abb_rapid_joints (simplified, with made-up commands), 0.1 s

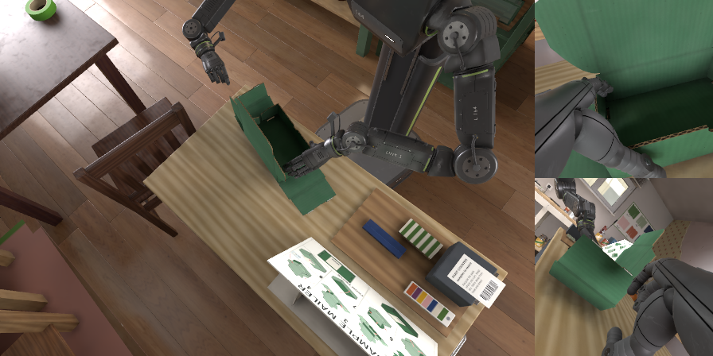R joints 42 59 -58 72 152 -70 -103, 492 -265 90, 9 61 -79, 12 78 61, 28, tips 13 11 91, 13 67 91, 5 37 62, -8 34 56, -18 32 50. L joints 26 49 -60 121 16 -45 87, 450 76 43, 7 -57 -82, -100 -4 -5, 81, tips 23 8 103, 18 -110 90, 7 -112 90, -11 -112 88, -26 -105 71. Torso joints 731. Base. Camera 746 483 1071, -15 -37 -92, -80 59 -11
T_ROB_R: MoveAbsJ [41.9,59.3,-58.3,71.6,151.7,-69.6,-103.4], v10, fine, tool0;
T_ROB_R: g_MoveTo 28.0;
T_ROB_R: Set_thumb [13.0,11.3,90.7];
T_ROB_R: Set_index [13.2,67.2,91.2];
T_ROB_R: Set_middle [5.4,36.5,62.3];
T_ROB_R: Set_ring [-8.0,34.1,55.5];
T_ROB_R: Set_little [-18.3,32.4,49.7];
T_ROB_L: MoveAbsJ [26.0,49.2,-59.8,120.7,15.6,-45.1,87.5], v10, fine, tool0;
T_ROB_L: g_MoveTo 80.6;
T_ROB_L: Set_thumb [23.0,8.1,103.2];
T_ROB_L: Set_index [17.9,-110.2,89.6];
T_ROB_L: Set_middle [6.8,-112.3,89.7];
T_ROB_L: Set_ring [-11.1,-111.6,87.5];
T_ROB_L: Set_little [-25.9,-104.6,70.6];
Set_torso [731.3];
Set_base [0.0,0.0,0.0];

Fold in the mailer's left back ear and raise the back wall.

T_ROB_R: MoveAbsJ [41.9,59.2,-58.4,71.5,151.7,-69.6,-103.4], v60, fine, tool0;
T_ROB_R: g_MoveTo 28.1;
T_ROB_R: Set_thumb [12.7,10.7,91.1];
T_ROB_R: Set_index [13.2,67.3,91.1];
T_ROB_R: Set_middle [4.6,36.5,62.4];
T_ROB_R: Set_ring [-8.1,33.8,54.8];
T_ROB_R: Set_little [-18.1,32.3,49.7];
T_ROB_L: MoveAbsJ [24.2,48.8,-58.7,121.6,13.6,-47.8,90.3], v80, fine, tool0;
T_ROB_L: Set_thumb [23.0,9.1,103.2];
T_ROB_L: Set_index [17.6,-109.9,89.3];
T_ROB_L: Set_middle [-0.6,-110.5,90.8];
T_ROB_L: Set_ring [-6.9,-107.1,90.5];
T_ROB_L: Set_little [-26.1,-105.3,69.5];
Set_base [-1.3,11.9,-1.9];
